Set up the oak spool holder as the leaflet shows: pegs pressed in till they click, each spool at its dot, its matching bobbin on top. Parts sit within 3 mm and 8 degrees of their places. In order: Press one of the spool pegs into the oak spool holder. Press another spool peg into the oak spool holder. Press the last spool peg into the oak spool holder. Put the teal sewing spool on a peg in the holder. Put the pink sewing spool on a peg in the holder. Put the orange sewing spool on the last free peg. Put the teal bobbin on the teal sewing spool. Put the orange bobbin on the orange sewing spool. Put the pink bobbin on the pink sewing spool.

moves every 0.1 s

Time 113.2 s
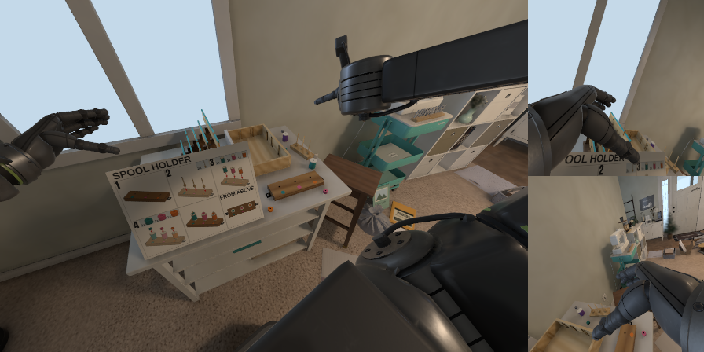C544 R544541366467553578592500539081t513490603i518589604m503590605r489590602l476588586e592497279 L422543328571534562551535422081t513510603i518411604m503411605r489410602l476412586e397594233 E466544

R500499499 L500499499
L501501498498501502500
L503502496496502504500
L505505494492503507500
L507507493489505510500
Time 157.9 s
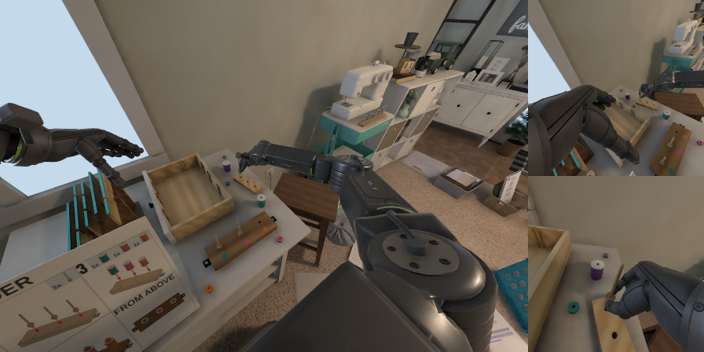C544 R472632399456590494485500599005t513527604i514551605m506537554r492534549l482533544e555578334 L432556318549587510520500402081t513510603i518411604m503410605r489410602l476412586e385561235 E466544

hold
R504496489500497500500i501486495m500501499r500501499l500501499
R508493478500495500500
R513489464500491500500
R518486454500488501500
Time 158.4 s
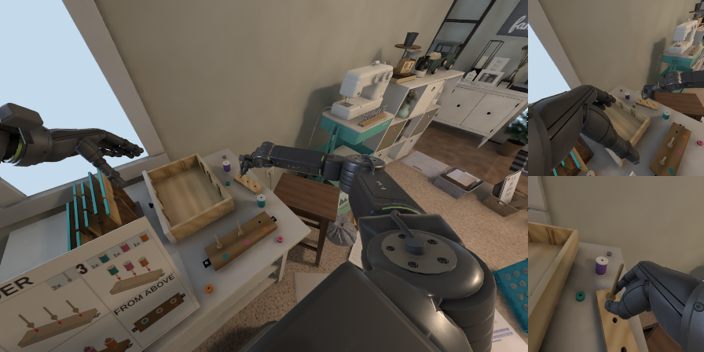C544 R475630393457590492480500598005t513527604i513551605m506537553r492535548l482534543e562577333 L432556318549587510520500402081t513510603i518411604m503410605r489410602l476412586e385561234 E466544

R520485447500486501500r499501499l500501500
R522487443500485500500
R522489441499485500500
R522492440499484500500
R522496440499484500500
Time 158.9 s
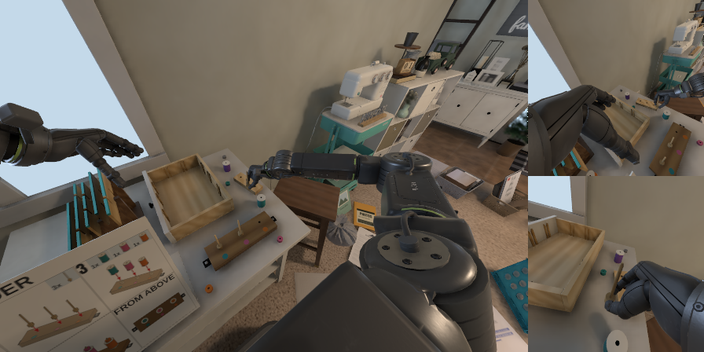C544 R485624367459590482458499591005t513527604i513551605m506537553r491536547l482535543e580571327 L432556318549587510520500402081t513510603i518411604m503410605r489410602l476412586e385561235 E466544

R522500441499484500500
R521505442498484500500
R520509445499484500500
R516515455499487500500
R512520466499491500500
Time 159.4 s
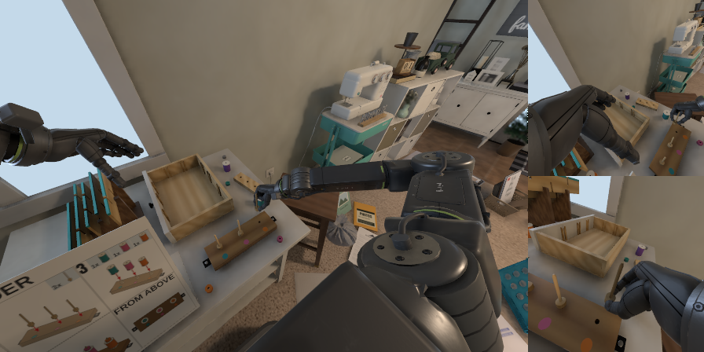C544 R494628344464590474440499580005t513527604i513551605m506537553r491536547l482535543e592564319 L431556318549587510520500402081t513510603i518411604m503410605r489410602l476412586e385561235 E466544

R507520479
R503518488
R501512495
R500507497
hold
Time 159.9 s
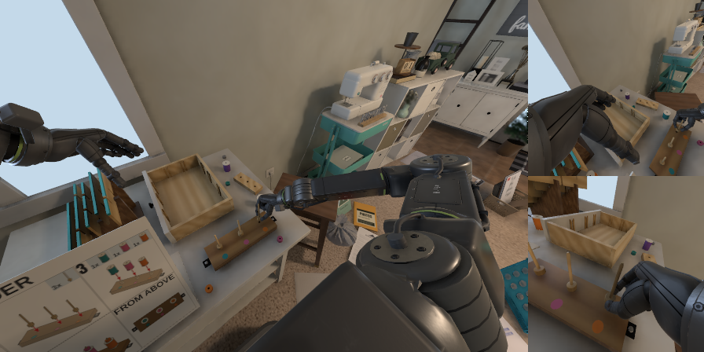C544 R496634340465589472437500578005t513527604i513551605m506537553r491536547l482535543e593566318 L431556318549587510520500402081t513510603i518411604m503410605r489410602l476412586e385561235 E466544

R500501499
hold
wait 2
Rt502515495i503485494
R500500499i503483494
R500502499t501516495
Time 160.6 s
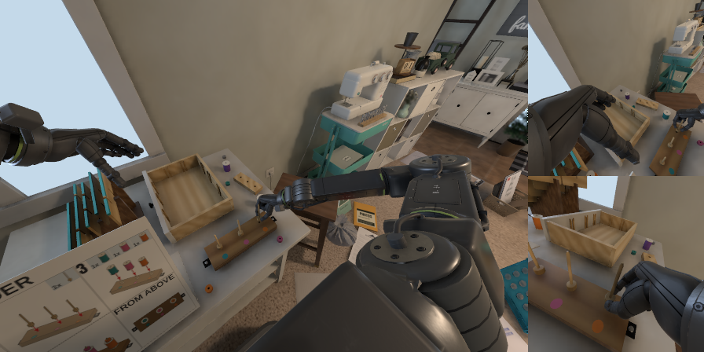C544 R496635340465589472437500578005t513527604i513551605m506537553r491536547l482535543e593566318 L431556318549587510520500402081t513510603i518411604m503410605r489410602l476412586e385561235 E466544

R500504499
R500506498
R500506498
R500506498
R499506499
